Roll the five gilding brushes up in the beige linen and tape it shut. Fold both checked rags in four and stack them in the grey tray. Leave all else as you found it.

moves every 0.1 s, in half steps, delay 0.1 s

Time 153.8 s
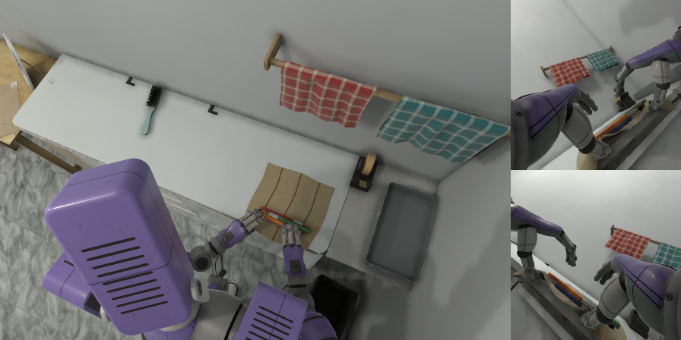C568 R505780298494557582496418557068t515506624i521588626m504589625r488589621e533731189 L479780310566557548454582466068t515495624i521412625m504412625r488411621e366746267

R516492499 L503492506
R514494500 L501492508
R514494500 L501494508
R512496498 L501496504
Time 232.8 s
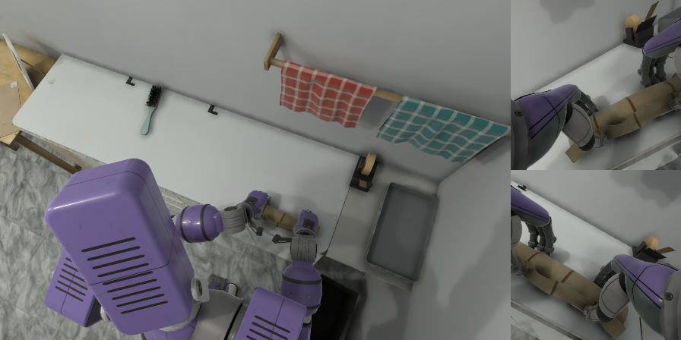C568 R515786309486599504541502591037t516517624i521569625m504569625r487567622e505752211 L484786323513599492460498408035t515478624i521425625m504432625r487434622e392747299

Rt500512499r500496499 Lt500491499i500509499m500502500
Rt500512499i499493499m500496500 Li500510499r500501500
Ri499492498 Lt500492499m500502500
Rt500513498m501495499r501497499 Lt500491498i500511498m500502499r500502500
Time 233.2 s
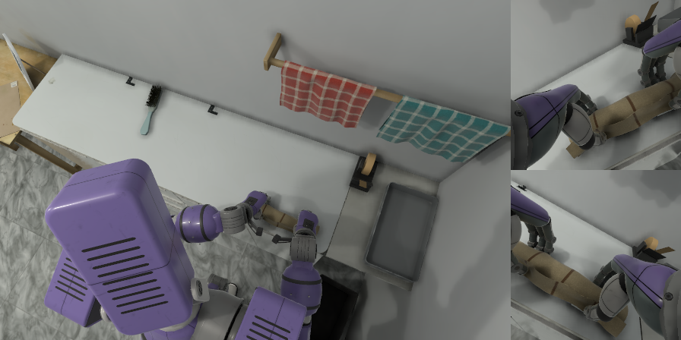C568 R515786308486599504541502591036t516518624i521569626m504568625r487566622e505752211 L484786323513599492460498408031t516475624i521425626m504433625r487434622e392747299

Ri500491498m501495499 Lr500502500
Li499511498
Lm500501500
hold
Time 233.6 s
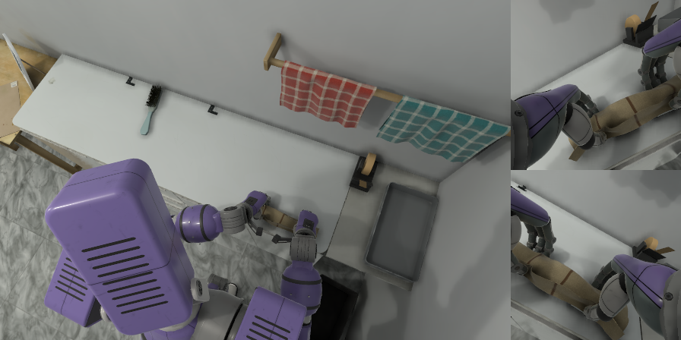C568 R515786309486599504541502591035t515517624i521568625m504567626r488565622e505752211 L484786323513599492460498408030t516475623i521426626m504435624r487436622e392747299

hold
hold
Rt501515498
hold
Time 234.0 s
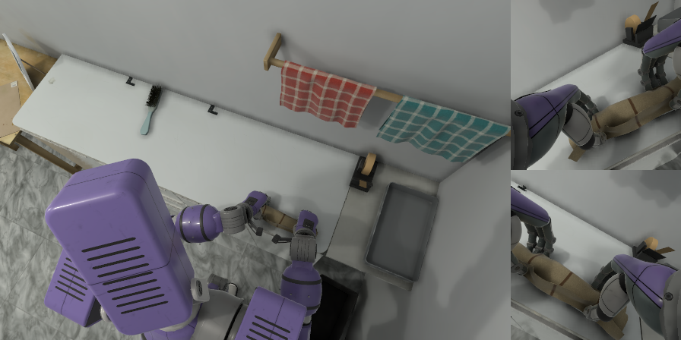C568 R515786309486599504541502591036t515517624i521568625m504567626r488564622e505752211 L484786323513599492460498408030t515476624i521426626m504436624r487436622e392747299

Rm500495499
hold
Ri500492498
Rm500495498
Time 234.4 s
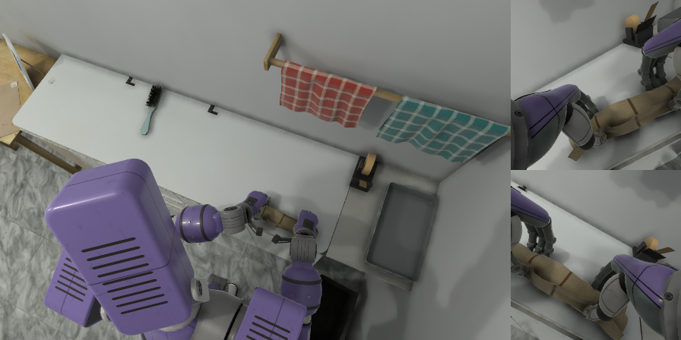C568 R515786309486599504541502591036t515517625i521567625m504567626r488564621e505752211 L484786323513599492460498409030t515476624i521426626m504436624r487436622e392747299

hold
hold
hold
hold
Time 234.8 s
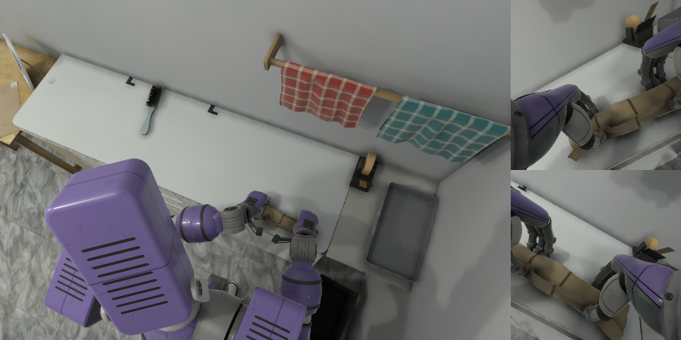C568 R515786309486599504541502591035t515516625i521567625m504567625r488564621e505752211 L484786323513599492460498409030t515476624i521426626m504436624r487436622e392747299

hold
hold
hold
hold
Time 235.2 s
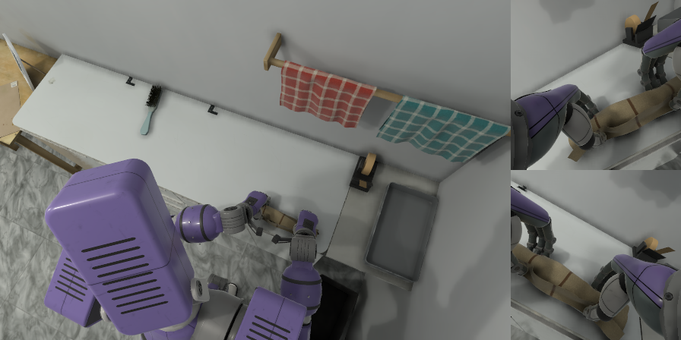C568 R515786308486599504541502591035t515516625i521567625m504567625r488564621e505752211 L484786323513599492460498409030t515476624i521426626m504436624r487436622e392747299

hold
hold
hold
hold
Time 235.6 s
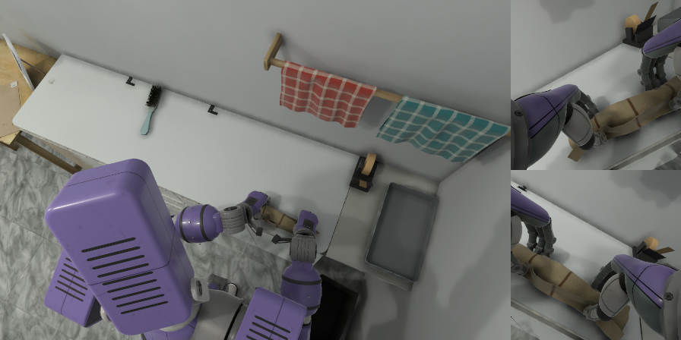C568 R515786308486599504541502591035t515516625i521567625m504567625r488564621e505752211 L484786323513599492460498409030t515476624i521426626m504436624r487436622e392747299

hold
hold
hold
hold
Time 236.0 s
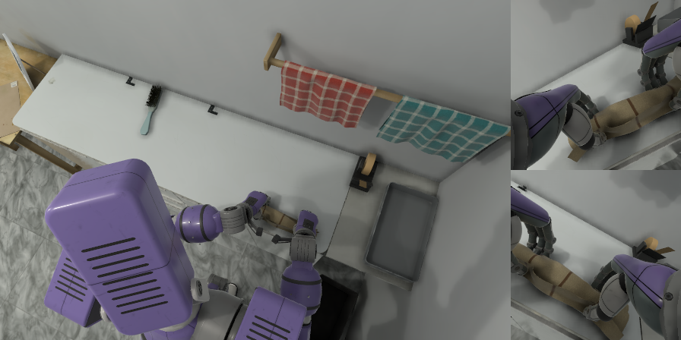C568 R515786308486599504541502591035t515516625i521567625m504567625r488564621e505752211 L484786323513599492460498409030t515476624i521426626m504436624r487436622e392747299

hold
hold
hold
hold
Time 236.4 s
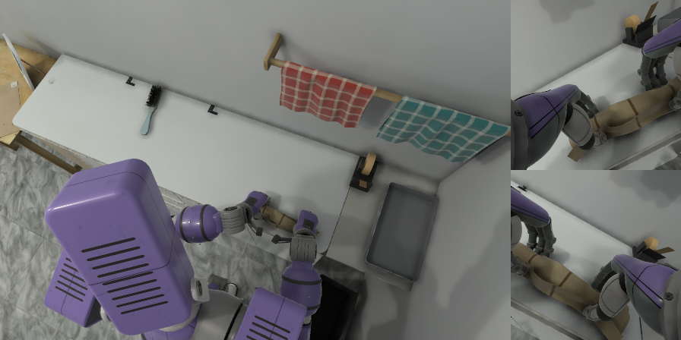C568 R515786308486599504541502591035t515516625i521567625m504567625r488564621e505752211 L484786323513599492460498409030t515476624i521426626m504436624r487436622e392747299

hold
hold
hold
hold
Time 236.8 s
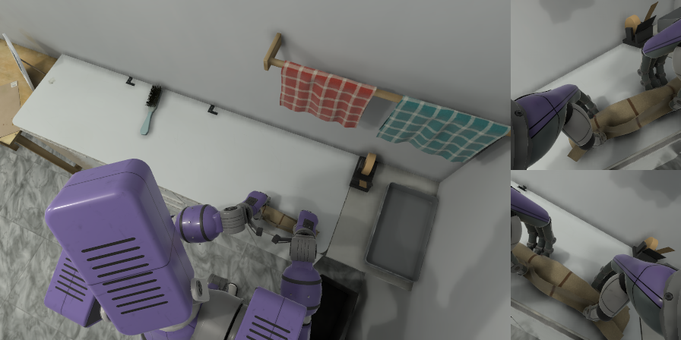C568 R515786308486599504541502591035t515516625i521567625m504566625r488564621e505752211 L484786323513599492460498409030t515476624i521426626m504436624r487436622e392747299

hold
hold
L497504496
L497504494t501495499i500507499m500497501r500497500
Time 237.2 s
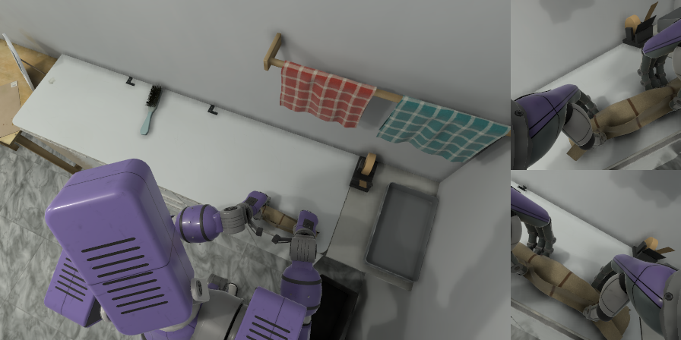C568 R515786308486599504541502591035t515516625i521567625m504566625r488564621e505752211 L484786323513599492460498409030t515476624i521426626m504436624r487436622e392748298

L497502494498500502500t500503500i500500499m500490501r500489500
L499498494497502505500t500510501i500495500m500485501r500489500
L499492496496502503500t499511501i500494500r500488500
Ri499492499 L500488498496500503500t500511501i500495500m500493500r500492500
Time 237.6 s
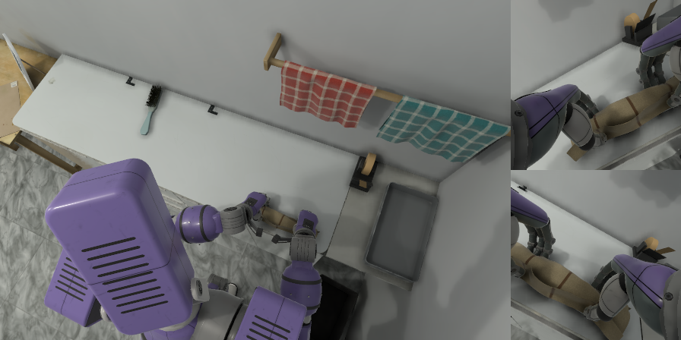C568 R515786309486599504540502591035t515516625i521567625m504566625r488564621e505752211 L483786321511599491459496409043t515481624i521423625m504424625r487426622e393747299

L500488500494500503500t500504500
L502488500494500503500
Rm500495499 L500490500494500503500t500499500
Rt500514498r500499500 L500488498494500503500i500501500
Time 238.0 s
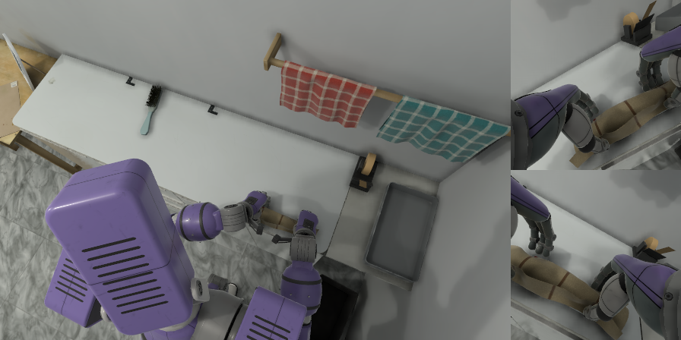C568 R515786308486599504541502591034t516517625i520565626m504566625r488564622e505752211 L483783321509599487459491409053t515487624i521419625m504420625r487420622e394747300

Rt499513498i500494498m500496499 L501488496494500503500
Rt499512499i500495499 L503488495494500503500
Rt499510499i500496499m500498500 L501486494
Rt500509499 L501486496496500501500e506496511
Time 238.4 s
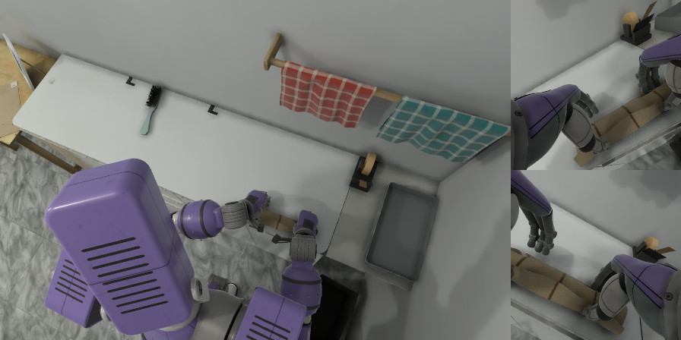C568 R515786308486599504541502591033t516517625i521565626m504564625r488564622e505752211 L483780320507598483460487409052t515487625i521420625m504420625r487420622e396747301

Rt500508499i500497499 L501488496494500501500
L501488496494500503500
Rt500507499 L501490496
Ri500497500m500499500 L501494496
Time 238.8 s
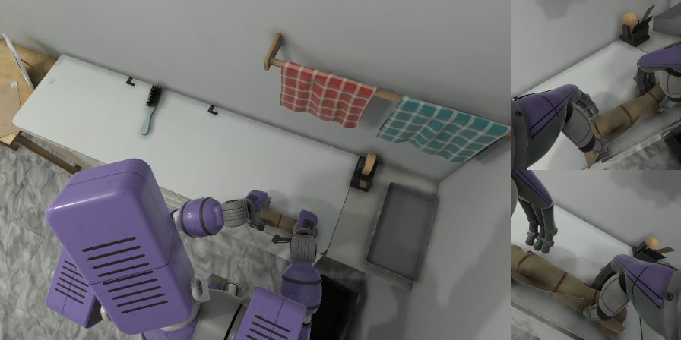C568 R515786308486599504541502591034t515516625i521566625m504564626r488564622e505752211 L483778319506598480460484410052t515487625i521420625m504420625r487420622e397746302

hold
Rt500508499i500496499m500498499 L500498500498500500500
Ri500496499
Rt500507499
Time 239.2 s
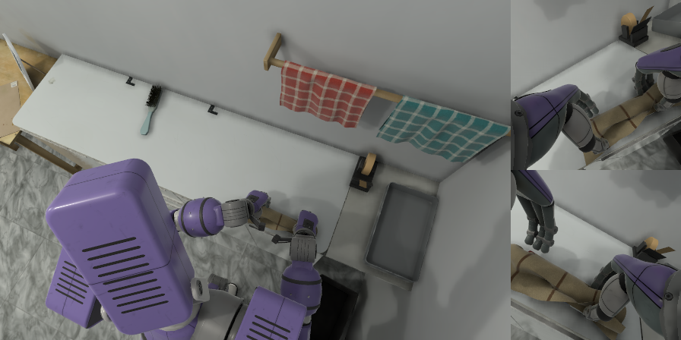C568 R515786308486599504541502591034t515517625i521566626m504565626r488564622e505752211 L483777318505598479460483410052t515487625i521420625m504420625r487420622e398746302

hold
Rt500508499
Rt500509499i500496499
Rt500510499i500495499
Rt500511499
hold
Rt500510499
Rt500509499
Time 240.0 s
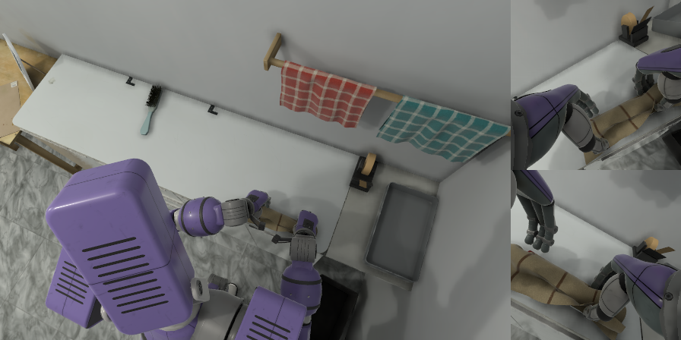C568 R515786308486599504541502591034t515517625i521566626m504565625r488564622e505752211 L483776318505598479460483410052t515487625i521420625m504420625r487420622e398746303

Rt500508499i500496499
hold
Rt500507499
hold
Rt500508499
Rt500510499
Rt500511499i500495499
hold
hold
Rt500509499
Ri500496499
Rt500508499
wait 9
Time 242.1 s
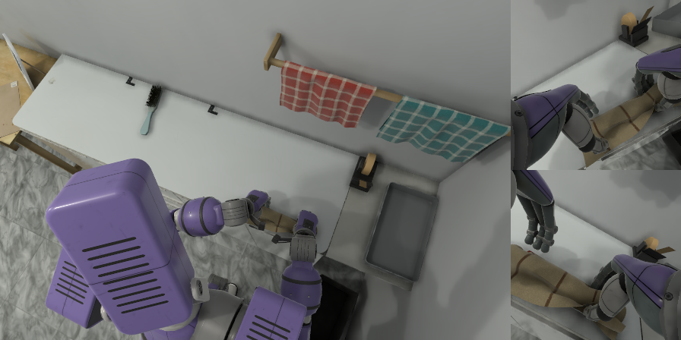C568 R515786308486599504541502591034t515517625i521566626m504565625r488564622e505752211 L483776318505598479460483410052t515487625i521420625m504420625r487420622e398746302

hold
hold
hold
hold
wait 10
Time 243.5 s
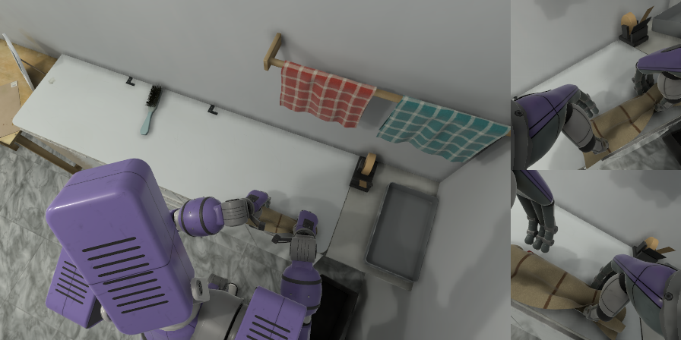C568 R515786308486599504541502591034t515517625i521566626m504565625r488564622e505752211 L483776318505598479460483410052t515487625i521420625m504420625r487420622e398746302

hold
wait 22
R499504496i499497499m500499499r500501500
R499504494t500504500i500504500m500505500r500506500
R497502494498500500500t500498500i500511500m500511500r500512500
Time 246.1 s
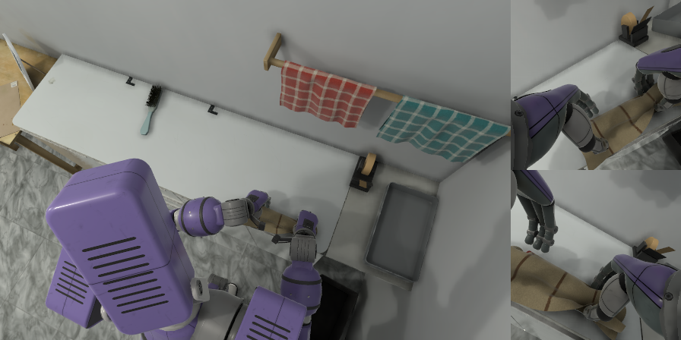C568 R515786308486599504541502591034t515517625i521567626m504565625r488565622e505752210 L483777318505598479460483410052t515487625i521420625m504420625r487420622e398746302

R497498494496500501500t500496500i500513500m500511500r500512500
R499494496494500503500t500494500m500511500r500511500
R500488500494500503500m500506500
R500486500
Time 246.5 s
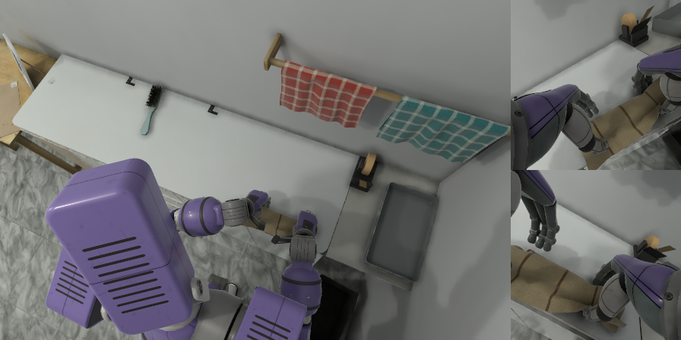C568 R515785307485599500540506591050t515514625i521580626m504579625r488579622e506752212 L483776318505598479460483410052t515487625i521420625m504420625r487420622e398746303

R500488498496500501500
R500488498494500503500
R500488498494500503500
R500488498494500503500
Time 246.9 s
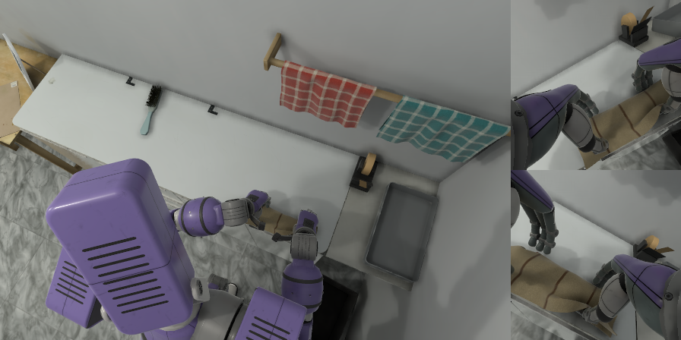C568 R514783307484599498540509591052t515513625i521580626m504580625r488581622e507753213 L483776318505598479460483410052t515487625i521420625m504420625r487420622e398746303

R500486498494500503500
R499486496494500503500
R497486496494500501500
R497486496494500501500
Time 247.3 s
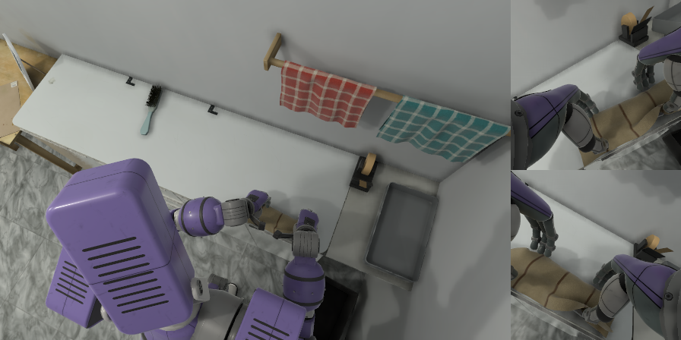C568 R514779306482598493540514591052t515513625i521580626m504580625r488581622e508753216 L483776318505598479460483410052t515487625i521420625m504420625r487420622e398746303

R499486496496500503500
R499488496496500503500
R500492498
hold
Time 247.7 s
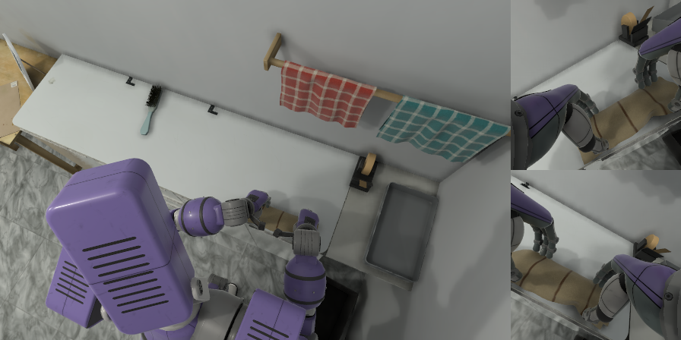C568 R514777305480598491540517590052t515513625i521580626m504580625r488581622e509753218 L483776318505598479460483410052t515487625i521420625m504420625r487420622e398746303

hold
hold
hold
hold
hold
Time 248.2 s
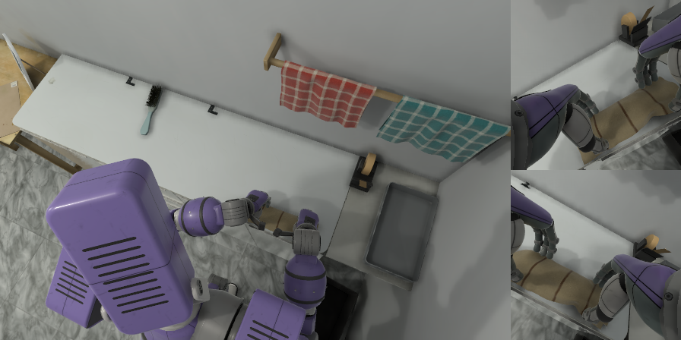C568 R514776305480598490540517590052t515513625i521580626m504580625r488581622e509753218 L483776318505598479460483410052t515487625i521420625m504420625r487420622e398746302

Rt500502500i500499500m500499500r500499500 Lr500501500
R498500502504500499500t500504500i500498500r500497500 L504502501504500497500t500498500i500501500r500503500
R497504505508500499500t500508499i500496499m500498499 L508504501507500495500t500494500i500503500m500502500
R497508507512500498500t500502500i500499500m500499500 L508508501511500492500t500499500i500501500m500501500
R497512507516500497500t500505500i500497500m500498500 L508512501514500487500t500495499i500503500m500502500
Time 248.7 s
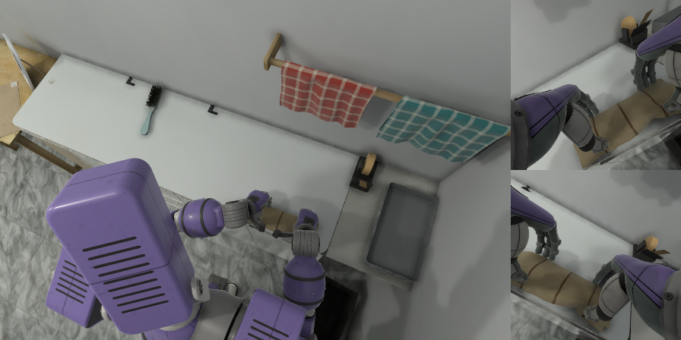C568 R513777306481598494540513591045t515518624i521577625m504579625r488578622e508753217 L485777319508598482459487410048t515484625i521422625m504420625r487422622e398747302

R497516505518500497500t500498500i500500501 L506516501514500489500t500500499i500501500m500502500
R498520502515500495500 L502518502513498492500t500496500i500502500m500501500
R500520502511500496500i500501500 L502520502509498494500t500502500i501500500m500501500
R500518500508500497500 L500520502508500497500i501500500
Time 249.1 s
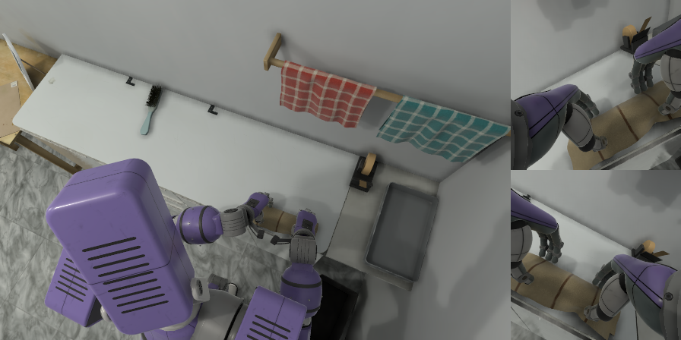C568 R513781307484598506540500592045t515517624i521577626m504577625r488578622e505752210 L486781319515599493460500409044t515481624i521423625m504422625r487422622e394748298

R500516500506500497500 L500516500506502497500t500502500i500499500
R500512500506500497500 L500512498504500497500i499500500
hold
L500502500502500500500
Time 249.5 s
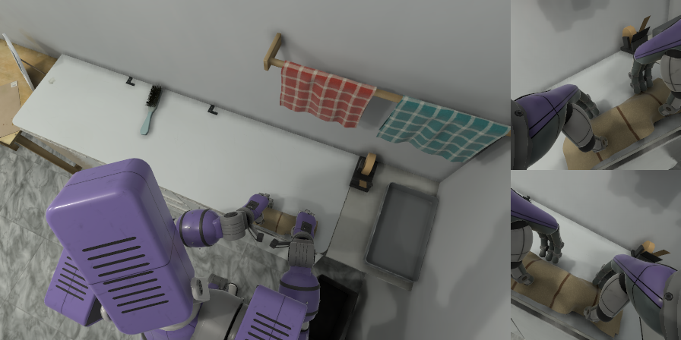C568 R513784307486598510540496592046t515517624i521578626m504577625r488578622e503752207 L486784319517598496459503409046t515483624i521423625m504423625r487422622e392748297

R500500500 L500500500
hold
hold
hold
Rt500505500i500494500m500495500r500495500 Lt500495500i500505500m500505500r500505500
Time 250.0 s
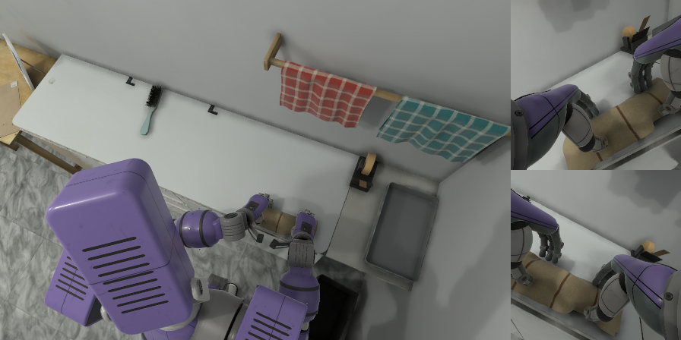C568 R513784307486598510540496592046t515517624i521578626m504577625r488578622e503752207 L486784319517598497459504409046t515483624i521423625m504423625r487422622e392748297

hold
Ri500494500m500495500r500495500 Li500505500m500505500r500505500
Rt500504500i500494500m500495500r500495500 Lt500496500i500505500m500505500r500506500
Ri500494500m500495500r500495500 Li500505500m500505500
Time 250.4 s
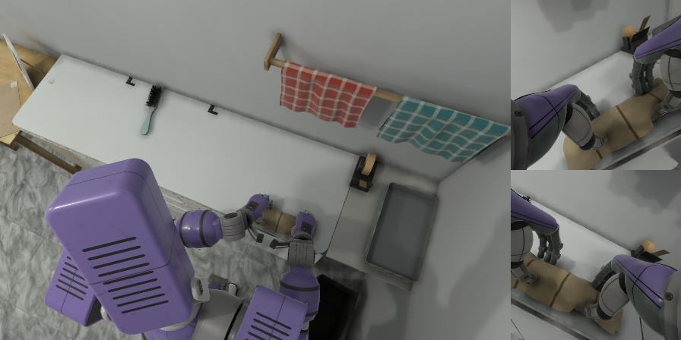C568 R513784307486598510540496592035t515521624i521571626m504572625r488572622e503752207 L486784319517598497459504409036t515479624i521428625m504428625r487428622e392748297

Rt500503500i500494500m500495500r500495500 Lt500496500i500505500m500505500r500506500
Rt500504500i500494500m500495500r500495500 Lt500496500i500505500m500505500r500506500
Ri500494500m500495500r500495500 Lt500496500i500505500m500505500r500506500
Rt500504500i500493499m500495500r500494500 Lt500495500i500505500m500505500r500506500
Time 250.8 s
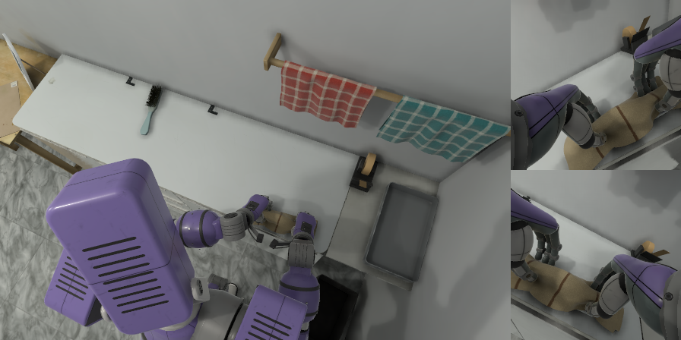C568 R513784307486598510540496592025t515525624i521564626m504566625r488566622e503752207 L486784319517598497459504409027t515476624i521435625m504434625r487435622e392748297

Rt500505500i500492499m500495500r500494500 Lt500495500i500505500m500505500r500506499
Rt500505500i500493499m500495500r500494500 Lt500494500i500505500m500501500r500507499
Rt500506500i500494500m500495500r500494500 Lt500493500i500506500r500506500
Rt500506500i500494500m500495500r500494500 Lt500492500i500506500r501500500
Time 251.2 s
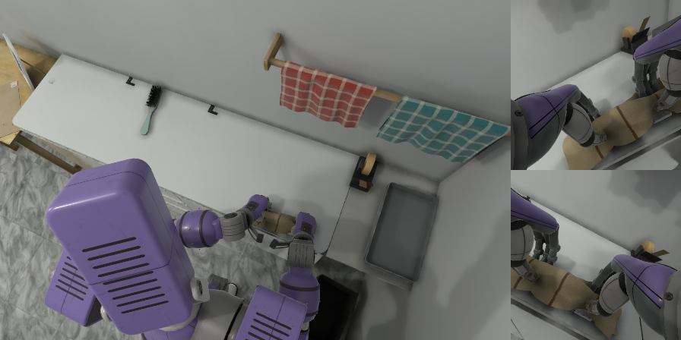C568 R513784307486598510540496592014t515528625i521556626m504560626r488558622e503752207 L486784319517598497459504409020t515474625i521441626m504437626r487442622e392748297

Rt500507500i500495500m500494500r500494499 Lt500496499i500506500r500498500
Rt500508499i500493499m500494499r500494499 Li500507500
Rt500504499i500492498m500494499r500494500 Li500508499
Rm500494500r500495500 Li500509498
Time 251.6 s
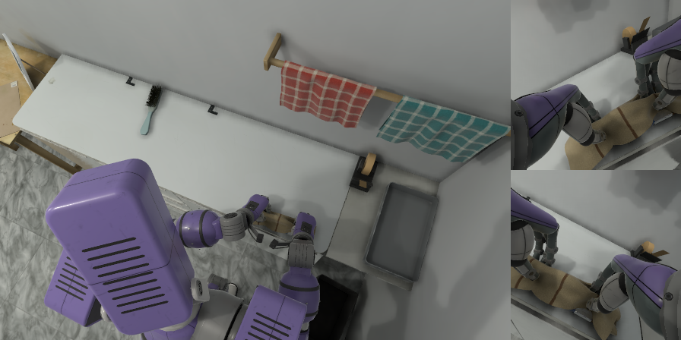C568 R513783307486598510540496592009t514529626i522553626m504554625r488551622e503752207 L486783320517598497459504409017t515474625i521446627m504437625r487441622e392748297

Ri499496499m500495500r500496500 Lt500491498i500505498m500501499r500501500
Rt501506499m500495500 Lt501486497i499506497m500503499
Rt501512498i499496499m500499499 Lt501482496i499508497m500503499r500501500
Rt502517496i499494497m500499498 Lr500501500
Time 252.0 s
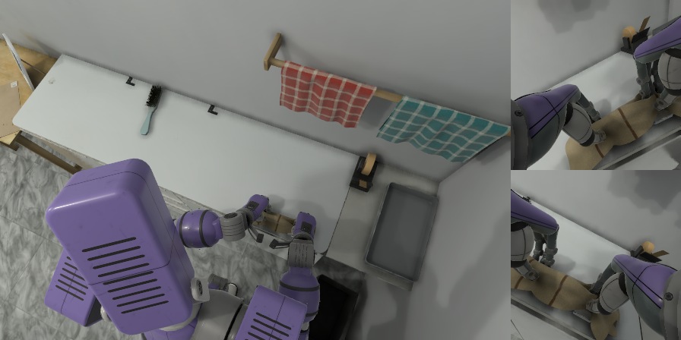C568 R513783307486598510540496592007t514527626i521550625m504549626r487548622e503752207 L486784319517598497459504409015t515472625i521446626m504439624r487442622e392748297

Rt502521495i499491497m500497498 Lt501489497i500508497
Lt501490498
Rt502518495m500497499 Lt501492498i499508497m500499500
Lm500499501
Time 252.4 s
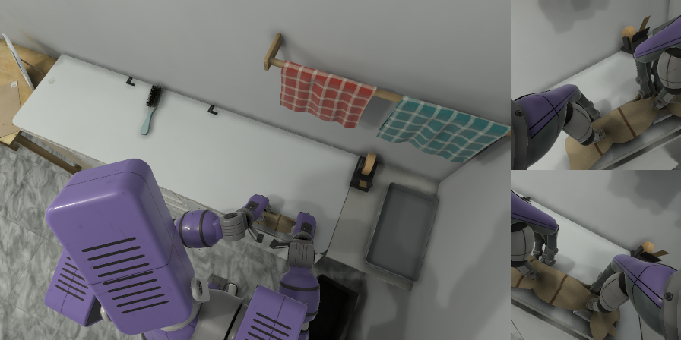C568 R513783307486598510540496592005t514530626i521549625m503550626r487548622e503752207 L486784319517598497459504409013t515470625i522445627m504440624r487442621e392748297

Rt501514497i499495498
Rt501515496i499494498
R500502500t502516495 L500498500
R502500500t502518495i499493497m501496498 L500496500
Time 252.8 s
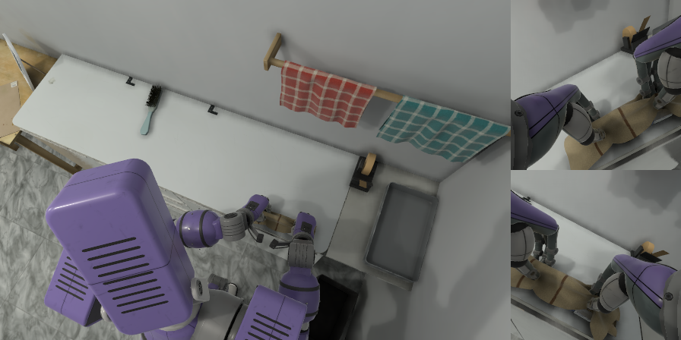C568 R513783307486598510540496592004t514530626i521548625m503551626r487548622e503752207 L486784319517598497459504409013t515470625i521445627m504440625r487442621e392748297

Rt502518495i499493497m501495498
R500498500 L500496502
R500496500
Rt502518495 L500496500
